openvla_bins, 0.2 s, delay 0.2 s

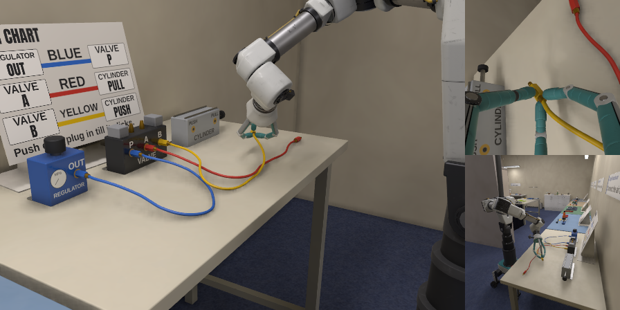R 61 -60 1264, -8 32 94, 2 95 -32, 11, tips 0 -17 200, 9 2 197, -8 2 197. Base. Camera 392, 1 -95 -31

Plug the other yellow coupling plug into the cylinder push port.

120 126 129 132 100 120 11 128 128 128 128 128 128 128 128 128 128 128 128
